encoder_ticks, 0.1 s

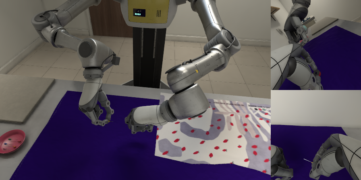R joints 65 42 -68 98 39 -66 107, 765 -70 97, 12 44 -89, 93 -37 -6, 0, tips 19 44 123, 20 58 124, 7 48 69, -11 45 62. L joints 64 27 -44 62 99 -70 -50, 743 32 44, -7 -20 -98, -10 98 -19, 7, tips 17 -34 122, 18 -67 124, 7 -48 72, -11 -45 63. Torso joints 615. Camera 1119 78 569, -74 -11 -67, -14 99 0
2792,2526,1279,3161,2486,1300,3267,0,19,44,123,20,58,124,7,48,69,-11,45,62,2779,2355,1548,2756,3173,1257,1484,7,17,-34,122,18,-67,124,7,-48,72,-11,-45,63,615

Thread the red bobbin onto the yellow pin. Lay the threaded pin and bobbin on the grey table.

2792,2526,1279,3161,2486,1300,3267,0,19,50,120,21,53,122,7,48,69,-11,45,62,2770,2349,1603,2713,3231,1252,1483,0,17,-38,121,19,-63,122,7,-48,72,-11,-45,63,615
